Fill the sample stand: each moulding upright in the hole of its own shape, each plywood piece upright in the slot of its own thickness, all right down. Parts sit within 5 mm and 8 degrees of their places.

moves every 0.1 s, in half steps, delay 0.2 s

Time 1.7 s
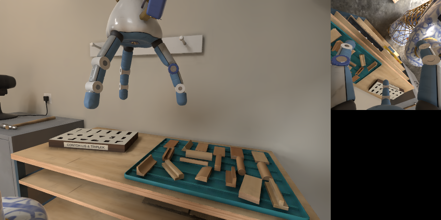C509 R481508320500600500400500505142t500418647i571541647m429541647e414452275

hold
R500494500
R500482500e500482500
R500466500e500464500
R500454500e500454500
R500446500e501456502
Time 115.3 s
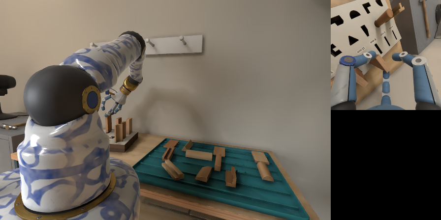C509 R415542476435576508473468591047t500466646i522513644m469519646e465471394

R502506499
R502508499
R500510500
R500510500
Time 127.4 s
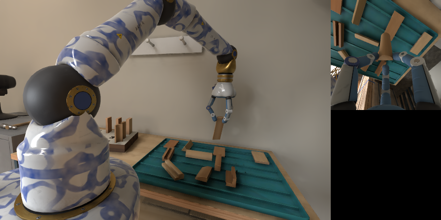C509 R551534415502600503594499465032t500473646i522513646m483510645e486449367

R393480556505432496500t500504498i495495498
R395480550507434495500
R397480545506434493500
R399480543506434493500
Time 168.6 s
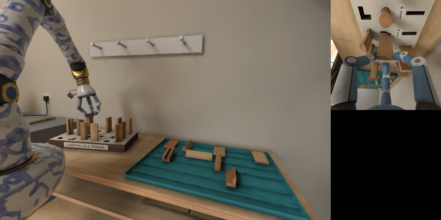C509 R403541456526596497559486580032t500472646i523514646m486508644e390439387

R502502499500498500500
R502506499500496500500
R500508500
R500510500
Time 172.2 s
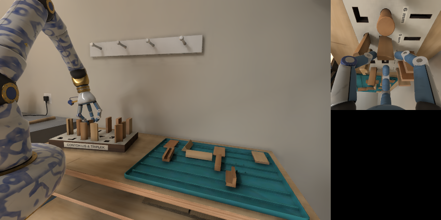C509 R403550456526597498558486581041t500467646i527516647m482510644e389442391

R499480498m495503501
R502454499500502500500t500501500i498499500m499500501
R516430491503508501500t500502500i497498499m501499500
R535418480503516503500t500501500i499499499m499500500
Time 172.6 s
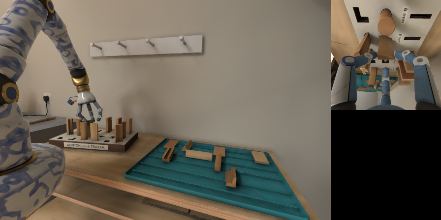C509 R403547456526597498558486581047t500468646i528516647m474515646e389440389

R566444465503524503500t500502500i497498499m502499500
R595486451503528503500t500500501i500500501m499500500
R609514444506532504500t500502500i497498500m503499500
R613520438506536504500t500501500i501500500m500500501
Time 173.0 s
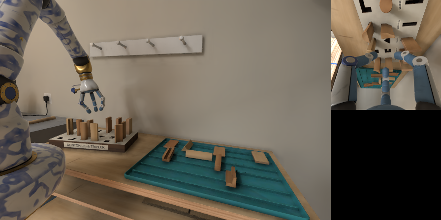C509 R413534451524597497568485572043t500470646i525515646m474515646e395434380

R610520437504538505500t500500499
R611520438504538505500t500499500i501501500
R611520438506540504500
R610520435506544504500
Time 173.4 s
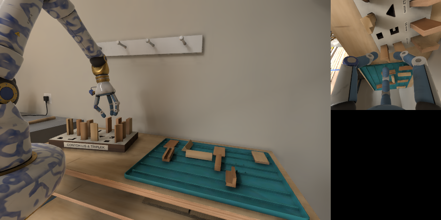C509 R436538437519598495585486551042t500471646i526514646m475515647e402433376

R609520433504546505500
R609520433504546505500
R609520433502546506500
R608520431501546504500
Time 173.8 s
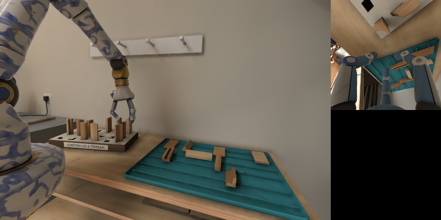C509 R457542425514599494596488524043t500470647i526515646m474515647e408433375

R606522432501546504500
R605520430501546504500
R605520428501546504500
R605520428501544502500
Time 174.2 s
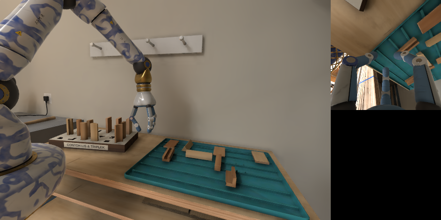C509 R482547409507599492599492486043t500470647i526515646m474515647e424439378

R604520426499542503500
R604520426499542503500
R601522425498540501500
R601522423498536501500
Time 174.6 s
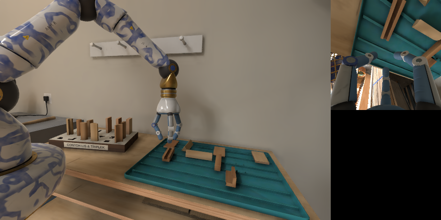C509 R502551395502600491591495459043t500470647i526515646m474515647e435446379

R601520423498534501500
R600520421498532501500
R598520422497528499500
R594520424497524499500
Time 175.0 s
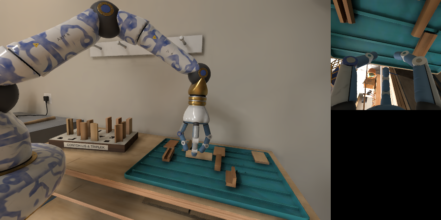C509 R526556376496599489574496433043t500470647i526515646m474515647e457462374

R574524438497516499500
R550528458
R525520481
R509508494
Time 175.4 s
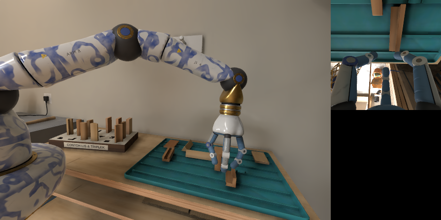C509 R542560363493599488563495423043t500470647i526515646m474515647e468476367

R502500499
hold
R500498500500500500500
R500508500
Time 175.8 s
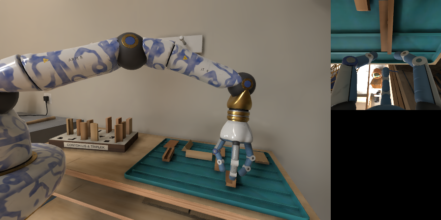C509 R545563360494599488563494423043t500470647i526515646m474515647e470480365

R500520500
R500532500
R500538500
R499536498
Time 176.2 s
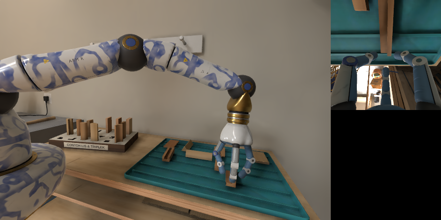C509 R546566360494599488563494423043t500470647i526515646m474515647e471481365

R500526500
R498514501
R498506501
hold
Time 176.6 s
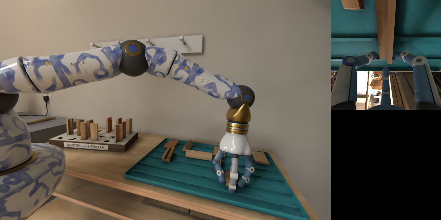C509 R546573360494599488563494422043t500470647i526515646m474515647e472485365

Rt500501500m502499500
Rt500505500i496498500m505497500
hold
Rt500505500i496498500m505497499
Rt500505500i496497500m504498499
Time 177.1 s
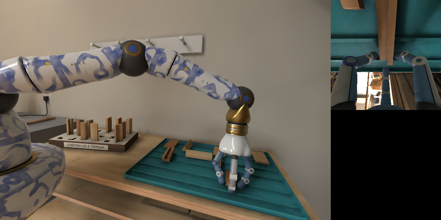C509 R545573360494599488563494423041t500471647i525515646m476514647e472485365

Rt500502500i498499500m501499500
Rt500502499i497498499m504498499
Rt500502499
Rt500503499i496497499m504498499
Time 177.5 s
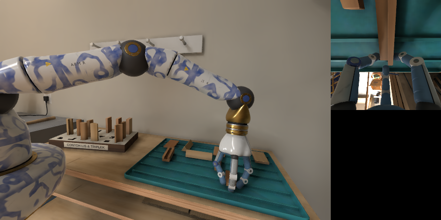C509 R545573360494599488563494423031t500476647i521513647m481511646e472485365

hold
Ri497497499
hold
hold
